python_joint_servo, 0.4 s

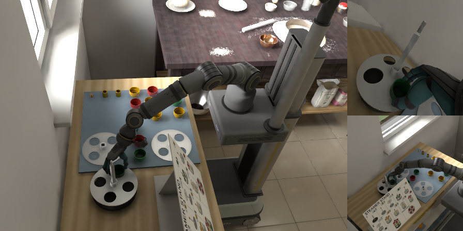R joints -31 59 -17 62 52 30 -30, 617 297 66, -11 23 -97, 92 39 -1, 46, tips 13 10 105, 18 69 105, 3 69 106. Torso joints 561. Base. Camera 581 995 1095, -15 -68 -72, -99 14 8
arm.servo_j([-0.549, 1.029, -0.289, 1.088, 0.904, 0.528, -0.516])
arm.gripper.move(0.046)
arm.move_thumb(0.013, 0.010, 0.105)
arm.move_index(0.018, 0.069, 0.105)
arm.move_middle(0.003, 0.069, 0.106)
torso.move(0.561)
base.move(0.000, 0.000, 0.000)

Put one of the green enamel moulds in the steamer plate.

arm.servo_j([-0.559, 0.989, -0.308, 1.098, 0.885, 0.556, -0.496])
arm.gripper.move(0.052)
arm.move_thumb(0.013, 0.008, 0.105)
arm.move_index(0.018, 0.073, 0.105)
arm.move_middle(0.003, 0.073, 0.106)
